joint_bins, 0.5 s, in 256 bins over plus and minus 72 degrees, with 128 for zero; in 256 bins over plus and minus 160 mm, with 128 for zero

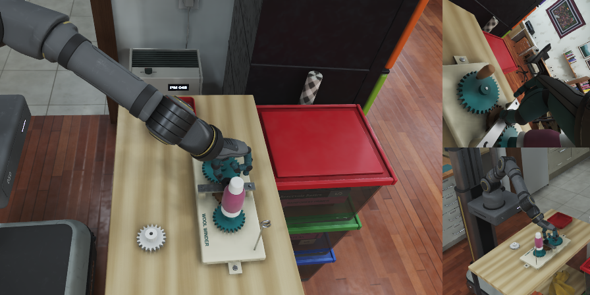R joints 1 42 -27 76 61 35 -76, 646 -140 63, 15 -14 -98, 96 27 11, 24, tips 18 15 105, 13 66 105, 6 37 62. Torso joints 484. Base. Camera 501 -580 673, 16 64 -76, 99 -13 10

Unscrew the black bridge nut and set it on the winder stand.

118 132 113 124 113 134 163 83 127 129 128 128 128 128 128 128 128 128 128 128 128
